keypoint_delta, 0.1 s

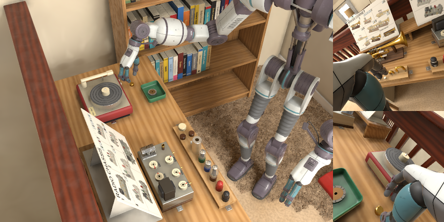R -195 1337 1425, 0 100 0, -62 0 -79, 37, tips 21 29 153, 34 87 154, 9 86 155. L 462 1192 680, 0 100 0, 68 0 73, 119, tips 21 14 152, 30 -130 154, 6 -130 154. Base. Camera 1404, 0 75 66, 100 0 0

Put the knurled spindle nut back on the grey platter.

R501526500495500496502500505t500503499i500499500m500498499 L500500500 B500500500
